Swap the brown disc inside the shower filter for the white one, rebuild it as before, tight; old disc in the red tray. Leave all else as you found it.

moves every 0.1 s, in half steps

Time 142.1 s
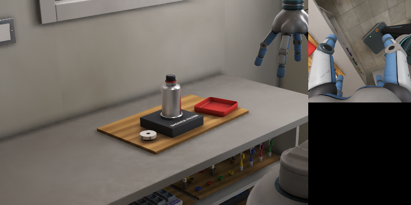C519 R593600610500600500452500413161t500407658i593500658m500593658r407500658e613544546

hold
B503500495
B510500483
B520499466
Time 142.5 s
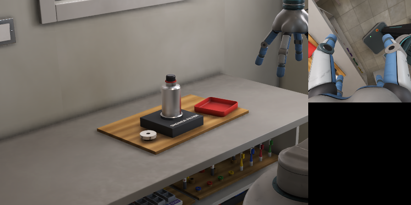C519 R594600611500600500449500414161t500407658i593500658m500593658r407500658e612544547

B530499450
R501500502 B536498440
B540498434
B541497432
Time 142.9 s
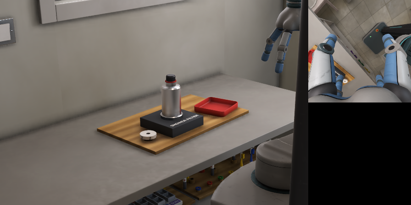C519 R599600619500600500434500425161t500407658i593500658m500593658r407500658e606544552

B540498435
B535498443
B528499455
B519499469
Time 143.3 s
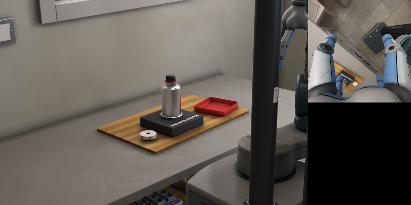C519 R604600626500600500423500437161t500407658i593500658m500593658r407500658e599544559

R499500498 B509499487
hold
hold
hold
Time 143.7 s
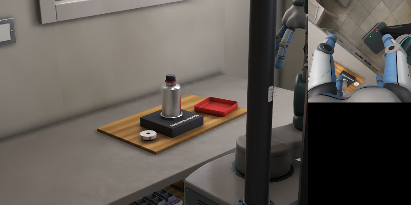C519 R604600626500600500422500438161t500407658i593500658m500593658r407500658e598544560

hold
hold
hold
R484502507500516500500t500509500i491500500m500491500r509500500 B500500500
R464504518500532500500t500512500i488500500m500488500r512500500e469504505
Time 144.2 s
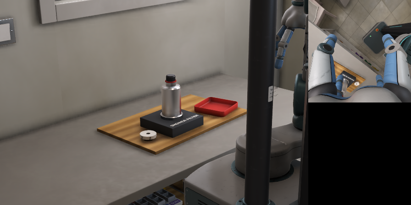C519 R604600626500600500421500438161t500407658i593500658m500593658r407500658e598544560

R440508532500540500500t500511500i489500500m500489500r511500500e445508514
R418512542500540500500t500511499i490500499m500490499r510500499e422512522
R408512549500540500500t500511500i489500500m500490500r510500500e400514530
R400510550499540498500t500511500i489500500m500489500r511500500e394510533
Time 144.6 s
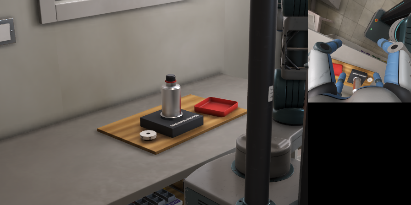C519 R588603635499600500406499467132t500426657i576500658m500576658r424500658e583546565

R396508547499538498500t500512500i489500500m500489500r511500500e422502536
R395506546502538499500t500511500i489500500m500489500r511500500e449496538
R402510549502538499500t500511500i489500500m500489500r511500500
R401514552500538500500t500512500i489500500m500489500r511500500
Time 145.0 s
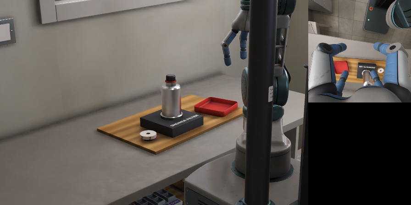C519 R567605645500600500400500495104t500440658i563500658m500563658r437500658e570545573

R397514554500538500500t500512500i489500500m500489500r511500500
R401514552503540501500t500512500i488500500m500488500r512500500
R401514552503540501500t500512500i488500500m500488500r512500500
R401514552501538502500t500512500i488500500m500488500r512500500
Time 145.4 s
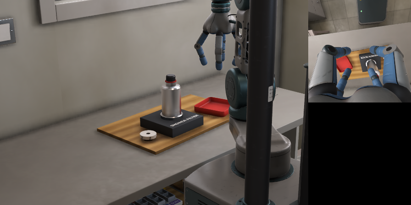C519 R546608656500600500403500524075t500456658i549500658m500549658r451500658e561543585

R401516552500538500500t500506500i487500500m500487500r513500500
R402516551500540500500t500506500i489500500m500489500r511500500
R402514549503540501500t500509497i488500496m500488496r512500496
R402514549503538501500t500503500i496500500m500496500r504500500
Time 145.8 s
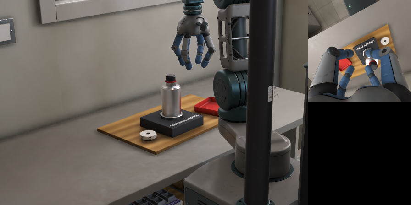C519 R525611667501600499414501550050t500466657i535500657m500535657r465500657e549544599

R407516547503538501500m500499500r501500500
R421520543501540502500i502500501
R447522529501540502500t500499500
R473524517501536502500
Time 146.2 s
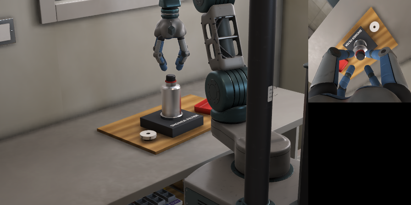C519 R510614674500600499429501570049t500466658i534500657m500534657r466500657e538548609

R490514507503524501500
hold
R500500500
hold
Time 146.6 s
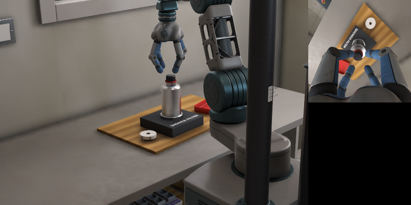C519 R507617676500600500439500580050t500466657i535500657m500534657r466500657e536549610

hold
R505506498500516500500
R511514495500532500500
R509526496500540500500
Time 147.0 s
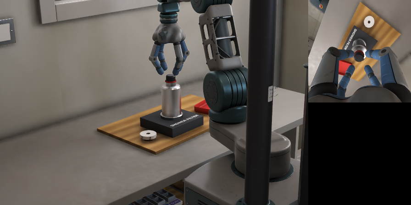C519 R508619675500600500449500586050t500466657i535500657m500534657r466500657e537548609

R504532498500540500500
R500530500500540500500
R500522500500538500500t500506500i495500500m500495500r505500500
R500510500500536500500t500512500i489500500m500489500r511500500
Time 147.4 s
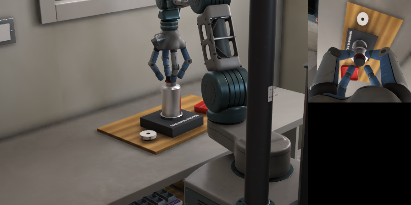C519 R509624675500600500475500597047t500467657i534500657m500533657r467500657e535549609

R500504500500526500500t500512500i489500500m500489500r511500500
R500500500500478500500i488500500m500489500r511500500
R500500500500426500500t500501500i495500500m500495500r505500500
R500500500500400500500t500501500i499500500m500499500r501500500
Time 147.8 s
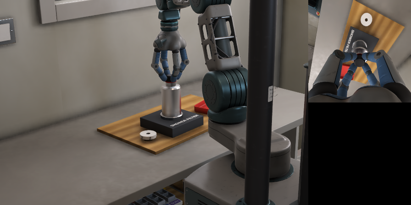C519 R509625675500600500463500593027t500477658i523500658m500523658r477500658e536549609

R500500500500394500500t500512495i484500492m500484492r516500492
R500500500500394500500t500523488i469500481m500469481r531500481
R500498500500394500500t500529482i460500471m500459470r541500470
R500498500500394500500m500460471r540500471
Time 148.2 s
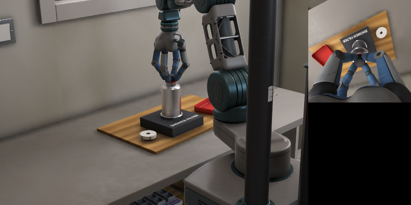C519 R509625675500600500409500541023t500479657i521500657m500521657r479500657e539549610

R500496500500394500500t500527483
R500496500500396500500
R500496500500396500500
R500496500500394500500
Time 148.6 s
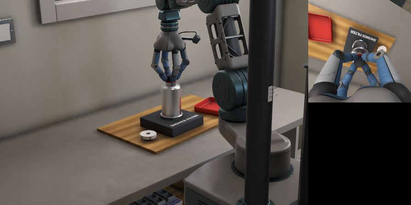C519 R509625675500600500409500458023t500480657i521500657m500521657r479500657e541549612

R498496501500394500500
R500496500500394500500
R500496500500394500500
R499496498500394500500
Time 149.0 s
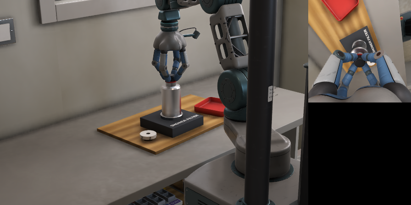C519 R509625675500600500463500407023t500480657i521500657m500521657r479500657e544550613

R499496498501400502500t500521488i469500480m500469480r531500480
R499496498501424502500t500507497i489500495m500489495r511500495
R499496498500460500500t500499500i501500500m500501500r499500500
R499496498500520500500t500497500i503500500m500503500r497500500
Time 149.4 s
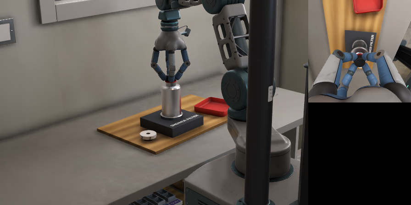C519 R509625675500600500505500400027t500477657i523500657m500523657r477500657e545550614

R500498500500576500500t500496500i504500500m500505500r495500500
R500498500500606500500t500490500i509500500m500510500r490500500
R500500500500612500500t500490500i510500500r492500500
R500500500500610500500t500494500i506500500m500505500
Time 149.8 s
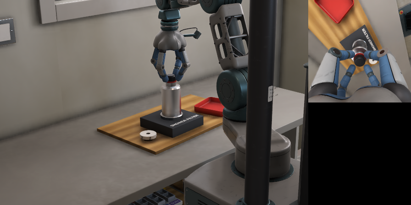C519 R509625675500600500437500422046t500467657i532500657m500532657r468500657e543549613

R500502500499610498500t500499500
R500502500499610498500
R500500500500610500500
R500498500500610500500
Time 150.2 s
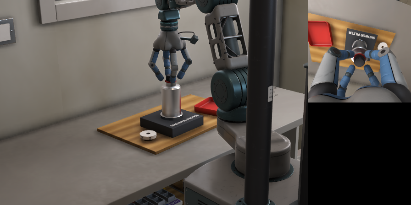C519 R509625675500600500400500490047t500467657i533500657m500533657r467500657e541549611

R500500500500610500500
R500500500500610500500
R500500500500610500500
R502500499500610500500
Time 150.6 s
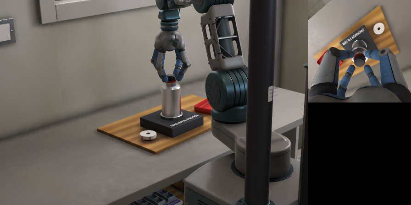C519 R509625675500600500424500565047t500467657i533500657m500533657r467500657e538549610

R500500500500610500500
R500500500500610500500
R500500500500610500500
R500500500500608500500
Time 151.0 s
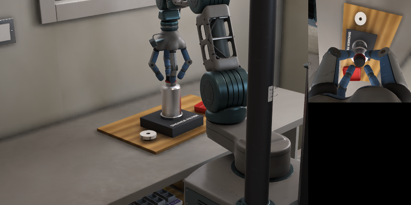C519 R509625675500600500493500600047t500467657i533500657m500533657r467500657e535549609

R500500500500608500500
R500500500500610500500
R500500500500610500500
R500500500500610500500
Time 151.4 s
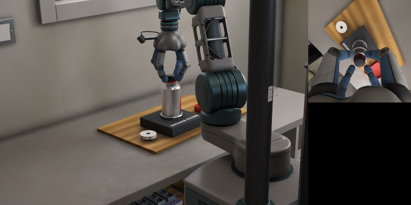C519 R509625675500600500566500575047t500467657i533500657m500533657r467500657e532549608

R500500500500610500500
R500500500500610500500
R500500500500610500500
R500500500500610500500
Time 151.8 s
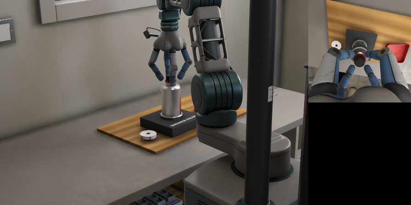C519 R509625675500600500599500515047t500467657i533500657m500533657r467500657e529550607

R500498500500610500500
R499498498500610500500
R499500498499604498500t500505500i494500500m500494500r505500500
R500502500499578498500t500511500i488500500m500488500r511500500
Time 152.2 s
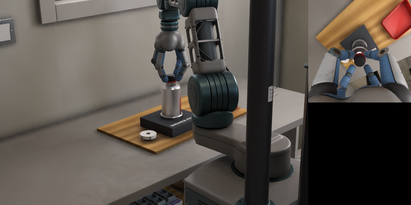C519 R509625675500600499576500435041t500470657i530500657m500530657r470500657e527550606

R501500502502548499500t500511500i488500500m500488500r511500500
R500500500502524499500t500502500i496500499m500496499r504500499
Rt500510495i484500492m500483492r516500492
Rt500520488i469500480m500469480r530500481
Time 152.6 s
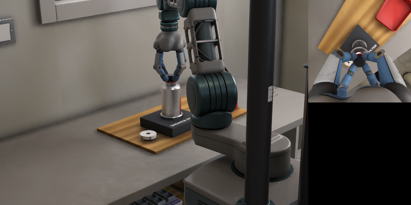C519 R509625675500600500565500424025t500478656i522500657m500522657r478500656e526551606

Rt500521488i468500480m500468480r531500481
Rt500517491i472500483m500472483r527500484
Rt500518491i472500483m500471483r527500484
Ri471500482m500470481r528500483
R499492498t500519490i470500482r529500483
Ri469500481m500469480r530500482
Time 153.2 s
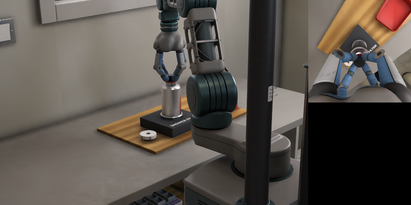C519 R509625675501600500565499424024t500479656i521500656m500521656r479500656e526551606

Rt500521488i467500479m500467478r532500480
Rt500523486i464500475m500463474r535500476
Rt500524485i462500473m500462472r537500474
Rm500462473
R499492498501476502500t500521489i467500479m500467478r532500480
R499492498501434502500t500518491i470500482m500470481r528500483
R499492498500402500500t500516492i473500484m500473484r525500485
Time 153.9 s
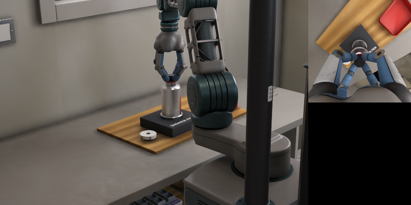C519 R509625675500600500574500433023t500479656i521500656m500521656r479500656e527550606

R499492498500390500500t500515493i475500486m500475486r523500487
R499492498500388500500t500514493i476500487m500476486r522500488
R499492498501388502500t500513494i477500488m501477487r521500489
R499492498501390502500i478500488m501478488r520500489
